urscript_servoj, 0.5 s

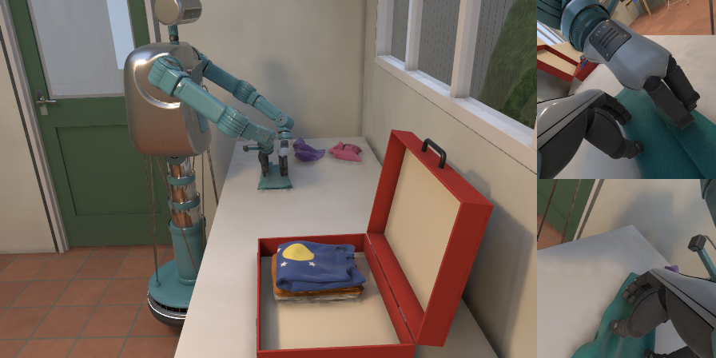R joints 61 24 -100 85 80 -34 -33, 375 -4 31, 0 -1 -100, 0 100 -1, 43, tips 15 18 124, 21 76 125, 4 76 125. L joints 58 13 -84 59 93 -46 -59, 459 -4 31, 0 0 -100, 0 100 0, 43, tips 15 -18 125, 21 -76 125, 4 -76 125. Torso joints 389. Base. Camera 441 -1841 749, -2 92 -38, 100 1 -5
servoj([1.0683, 0.4122, -1.7376, 1.4914, 1.4023, -0.5855, -0.5820]) # right
rq_move(142) # right
set_thumb([0.015, 0.018, 0.124]) # right
set_index([0.021, 0.076, 0.125]) # right
set_middle([0.004, 0.076, 0.125]) # right
servoj([1.0072, 0.2244, -1.4681, 1.0281, 1.6309, -0.7948, -1.0325]) # left
rq_move(140) # left
set_thumb([0.015, -0.018, 0.125]) # left
set_index([0.021, -0.076, 0.125]) # left
set_middle([0.004, -0.076, 0.125]) # left
set_torso([0.389])
set_base([0.000, 0.000, 0.0000])

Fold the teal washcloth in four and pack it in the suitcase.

servoj([1.0387, 0.3935, -1.7353, 1.4386, 1.4219, -0.5692, -0.6317]) # right
rq_move(137) # right
set_thumb([0.016, 0.017, 0.124]) # right
set_index([0.020, 0.077, 0.126]) # right
servoj([0.9820, 0.1957, -1.4543, 0.9621, 1.6433, -0.7891, -1.0897]) # left
rq_move(138) # left
set_thumb([0.015, -0.017, 0.125]) # left
